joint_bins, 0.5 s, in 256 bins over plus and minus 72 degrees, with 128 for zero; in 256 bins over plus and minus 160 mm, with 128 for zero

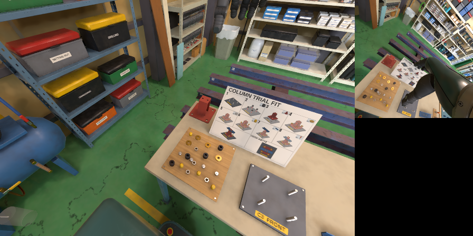R joints 138 8 -85 83 -80 98 -104, 442 122 1493, 0 0 -100, 100 0 0, 96, tips 15 -12 123, 21 106 124, 4 106 125, -13 107 122, -28 104 102. Torso joints 840. Base. Head 32 48. Camera 120 40 1559, 57 35 -75, 52 -85 0

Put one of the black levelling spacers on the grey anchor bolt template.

128 128 126 130 133 119 138 255 128 128 128 128 128 128 128 128 128 128 128 128 128 128 128 128 128 128 128 128 128
